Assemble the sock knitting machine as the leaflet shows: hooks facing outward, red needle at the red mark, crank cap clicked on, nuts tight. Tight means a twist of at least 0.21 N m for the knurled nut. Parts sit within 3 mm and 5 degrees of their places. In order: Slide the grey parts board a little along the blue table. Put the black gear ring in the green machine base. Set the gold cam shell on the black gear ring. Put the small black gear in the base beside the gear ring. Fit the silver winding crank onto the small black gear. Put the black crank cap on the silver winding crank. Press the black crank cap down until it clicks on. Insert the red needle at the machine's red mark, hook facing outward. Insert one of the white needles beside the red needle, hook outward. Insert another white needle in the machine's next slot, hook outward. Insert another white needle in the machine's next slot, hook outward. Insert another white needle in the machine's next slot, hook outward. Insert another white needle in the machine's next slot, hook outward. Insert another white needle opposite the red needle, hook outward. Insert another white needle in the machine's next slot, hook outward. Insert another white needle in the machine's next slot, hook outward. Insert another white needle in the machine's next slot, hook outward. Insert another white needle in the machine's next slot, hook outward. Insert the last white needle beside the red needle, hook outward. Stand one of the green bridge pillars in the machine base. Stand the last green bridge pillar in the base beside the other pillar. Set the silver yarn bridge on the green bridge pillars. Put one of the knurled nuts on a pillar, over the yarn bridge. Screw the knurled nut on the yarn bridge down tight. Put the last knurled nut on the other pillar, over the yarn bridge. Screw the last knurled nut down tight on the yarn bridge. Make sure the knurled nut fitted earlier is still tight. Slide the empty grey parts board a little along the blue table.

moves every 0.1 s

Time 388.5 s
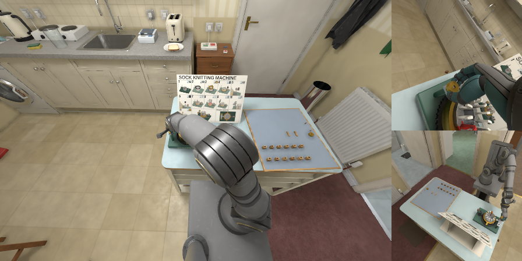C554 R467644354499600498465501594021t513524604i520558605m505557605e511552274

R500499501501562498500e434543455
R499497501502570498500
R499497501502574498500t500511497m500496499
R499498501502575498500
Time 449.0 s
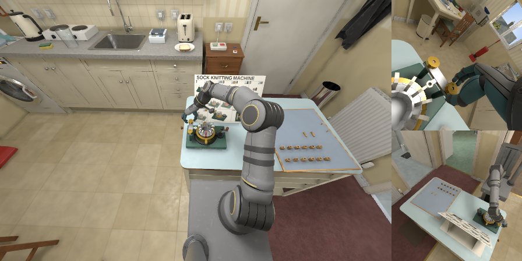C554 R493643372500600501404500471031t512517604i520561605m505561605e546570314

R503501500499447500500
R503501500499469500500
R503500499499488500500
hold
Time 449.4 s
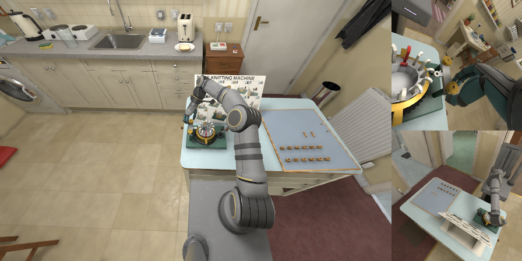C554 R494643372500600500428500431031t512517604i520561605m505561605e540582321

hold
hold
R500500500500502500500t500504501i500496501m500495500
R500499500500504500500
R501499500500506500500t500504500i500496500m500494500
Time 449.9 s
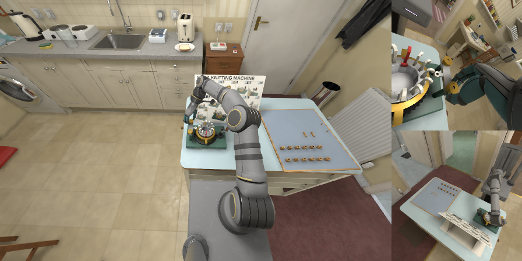C554 R494643372500600500427500432026t512520605i520559606m505558606e540582321

R501499500500511500500t500501499i500498499m500499499
R501499500500529500500t501506499i500496499m500497499
R501499500500550500500t501511498i499494499m500495498
R501499499500565500500t502513497i499493499m500494498
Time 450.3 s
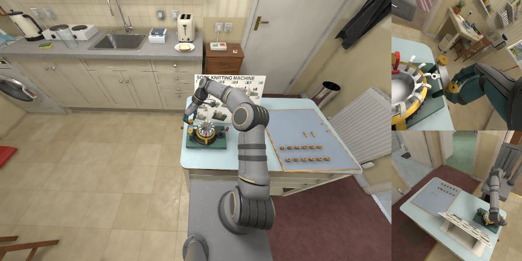C554 R494643372500600500411500454022t512522604i520557605m505556605e544575317

R502499499500572500500i499493498
R501499499500574500500t502514496i499492498m500494498
R501500499500574500500
R501500499500569501500t503515496
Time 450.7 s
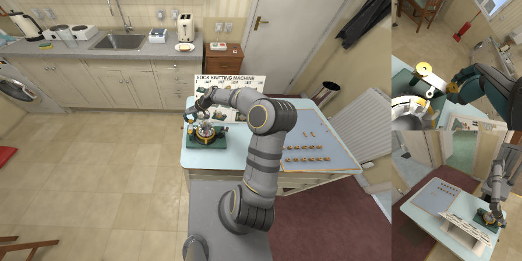C554 R494643372501600500406501533021t511522604i520556605m506555605e546559303

R501500499501562500500
R501500499501556500500
R500500499501549500500
R500500499501545501500e451494473
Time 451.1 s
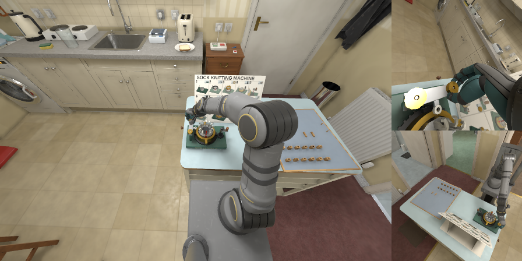C554 R494644372501600499446501584021t511523604i521556605m506556605e534552292

R499500499500541500500
R499500499500543500500e447505476
R499500500500547499500
R499499500501552498500t505513497m499493498
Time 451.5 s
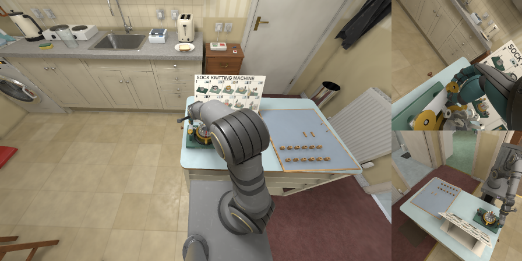C554 R494644371499600498492502600021t511523604i521556605m506556605e518552284

R499499501501559498500
R498498501501566498500
R498498502501572498500
R498499502501574498500
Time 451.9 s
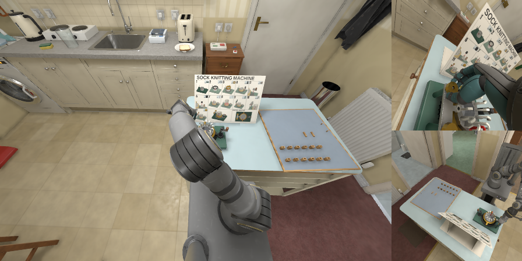C554 R494643372498600499559502581021t513521605i520556605m505554605e499563281

R498499501501575498500
R498499501500573498500
R498500501499556498500
hold
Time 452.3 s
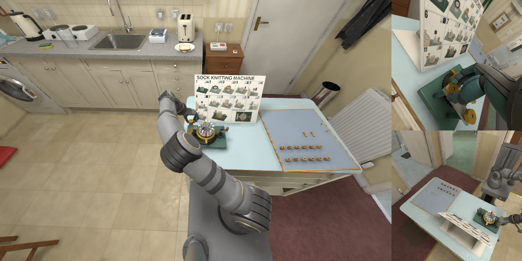C554 R494643372499600500599501514021t511521605i520555605m504555605e491579292

R499500501499513499500
hold
hold
hold
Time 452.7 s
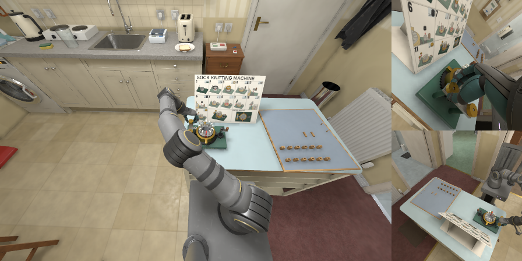C554 R494643372500600500600500502021t511522605i520555605m504555605e492582295

R499499501500492500500t504509498i499496499m500497499
R499499501500481500500t501501500i500499500m500499500
R499499501500462499500t500499500i500501500m500501500
R500499501500444499500t500498500i500501500m500501500
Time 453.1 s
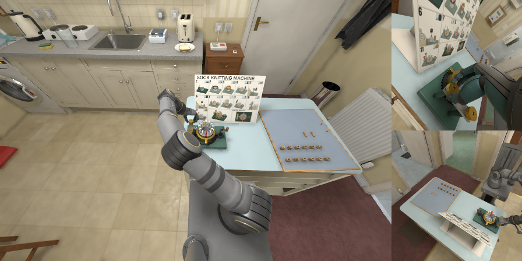C554 R494643372499600500598501519023t511520605i520556606m504556606e491578291

R500499500500432499500t500498500i500502500m500502500
R501500498500427499500t500498500i500503500m500502500
R500500498500425499500t500497500i500504500m500504500
R500501498500426500500
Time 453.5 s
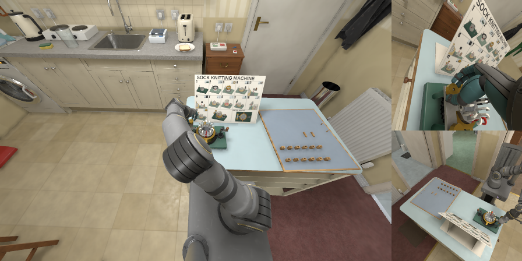C554 R494643372500600499557500582029t511517605i520559605m504559606e499563280

R500500499500434500500
R500499499501444500500t501500500m501501500
R500498500501451500500t501501500e555482518
R500497500501455501500t501501500
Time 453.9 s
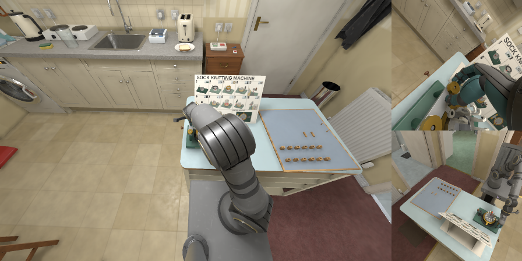C554 R494644371500600499493501600032t512517605i520561606m505561606e517553284

R501497501501457501500e553494523
R502497502501458500500
R501497502501458501500e543504523
R500497503500450501500
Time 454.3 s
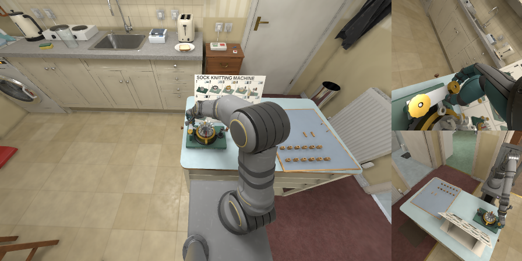C554 R494644371502600499449501586031t512517605i520561606m505561606e533551291

R499497502500440502500
R499496503500430502500
R500496503500426503500
R501497503500424503500
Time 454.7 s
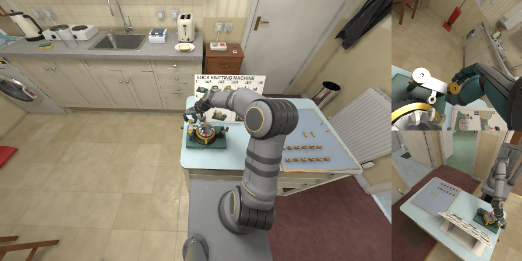C554 R494644372502600500405502532031t512517605i520561606m505561606e544558302

R502498502499424502500
R502499501499424501500
R502500501499426500500
R503501500499444500500
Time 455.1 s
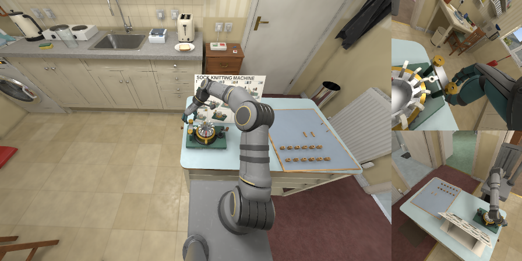C554 R493643372500600501413500450031t512517605i520561606m505561606e542575317

R503501500499467500500
hold
hold
hold
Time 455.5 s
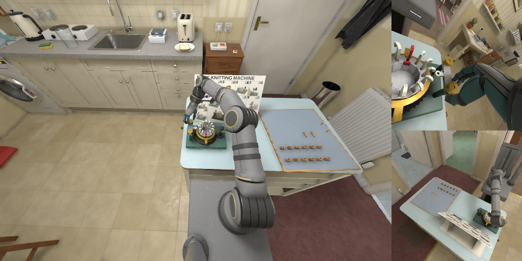C554 R494643372500600500431500428031t512517605i520561606m505561606e538583321

hold
R501500500500502500500t500505500i500495500m500494500
R501500500500504500500t500506500i500494500
R501499500500506500500t500506500i500494500m500494500
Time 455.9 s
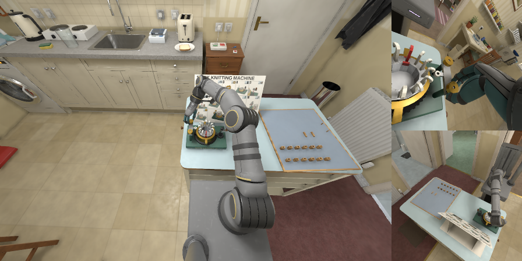C554 R494643372500600500429500429024t512521605i520558606m505557606e538583321

R501499500500511500500t501502499i499498499m500498499
R501499500500530500500t501507498i499496499m500497498
R501499500500551500500t501512496i499494498m500495497
R501499499500567500500t502513497i499493498m500495498
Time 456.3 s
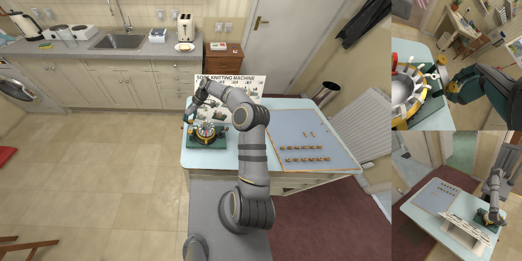C554 R494644372500600500409500458021t512523604i520557605m505556605e543576318

R501499499500574500500t502513497i499492498m500494498e513444454
R501499498500576501500
R501499498500576501500m500496499
R502499498500571500500i499494499
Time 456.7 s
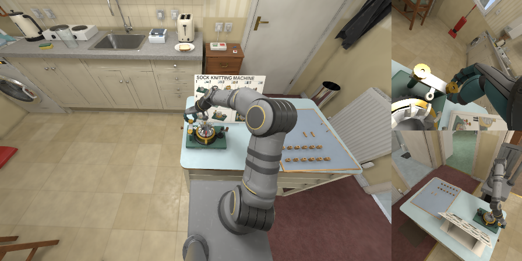C554 R494644372500600500409500541021t510522604i520556605m505555605e545559303

R501500498500564500500t504515496
R501500498500557500500
R500500499501550500500
R499500499501545500500t505513497i498492498e453494473
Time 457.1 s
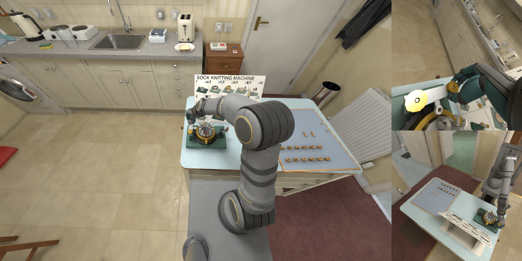C554 R494644372501600499451501587020t511523604i521557606m505556605e534552292

R498500499501542500500
R498500499500543500500e447506475
R498500500500547500500
R498499501501552499500
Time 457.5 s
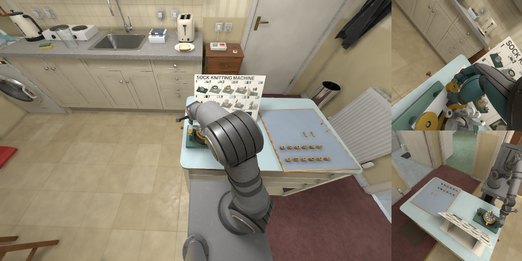C554 R494644371499600498499502600020t512523604i520557606m505556605e518552284

R498499501501560498500
R498498502501567497500
R498498502501573498500
R498498502501576498500
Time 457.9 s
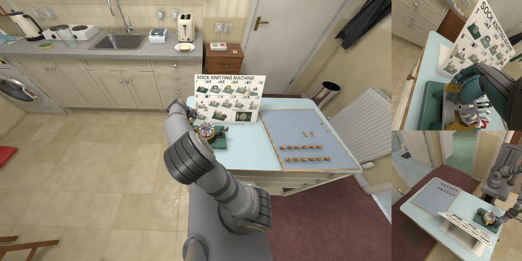C554 R495643372499600499567502574021t511522605i520556605m505554605e498564280

R498499501501577498500
R498499502500576498500t505514496i499495498m500497499
R498500501500559498500t506513496
R499500501499536499500t507513497
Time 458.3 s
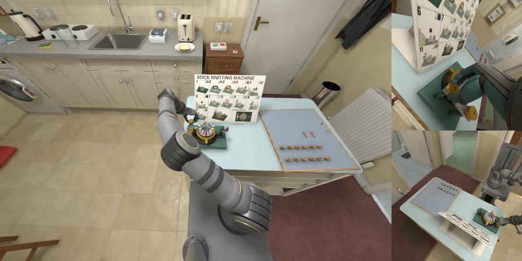C554 R494643372500600500600500505021t510523604i520556605m505557605e491581292

R500500500499515499500t507514496m500494498
Ri500494499
hold
hold
R500500500500492500500t503509498i499496499m500495499
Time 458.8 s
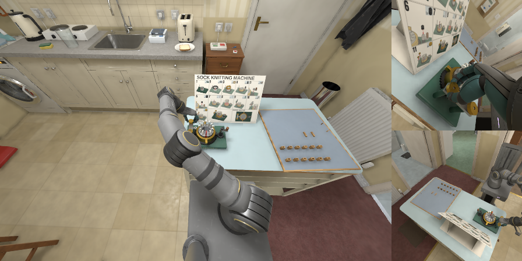C554 R494643372500600500600500498021t512523604i521556605m505557605e491584296

R500499501500482500500t501502500i499499500m500499500
R500499501500463500500t500499500i500501500m500501500
R500499501500447499500t500499500i500502500m500502500
R500500499500435499500t500499500i500502500m500502500
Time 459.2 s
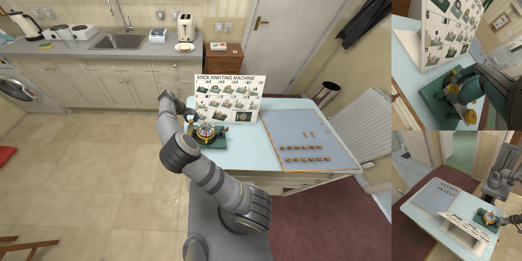C554 R494643372499600500596501529025t512520605i520557605m505558606e491577288

R501500498500430499500t500498500i500503500m500502500
R501500498500428499500t500498500i500503500m500503500
R501500498500428500500
R500501498500433500500t500499499
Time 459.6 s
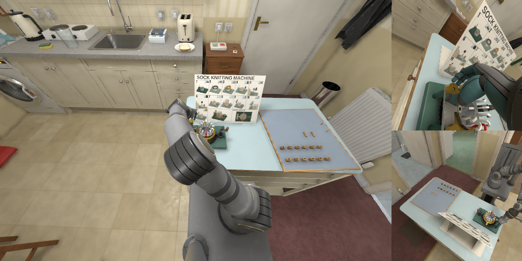C554 R494643372500600499547501588030t512518605i520561606m505561606e500561280

R500500498500438500500
R500499499501444500500
R500497501501451501500e560483523
R501497502501456501500t500499501
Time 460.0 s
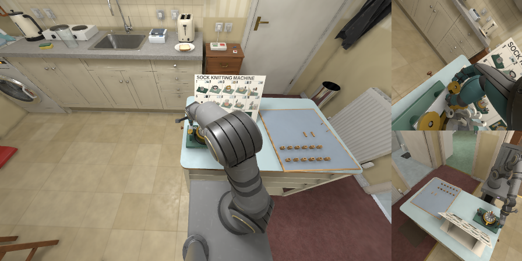C554 R494644371501600498484502599031t513518604i520561606m505562606e520552285

R501496502501459501500e549497522
R501496502501468501500
R500496502501480501500t499500501
Rt499500500
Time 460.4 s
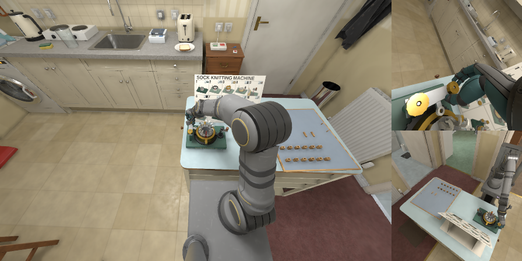C554 R494644371501600500449501586032t513517605i520561606m505562606e532551291

hold
hold
hold
Rt501504500i500496500m500495500
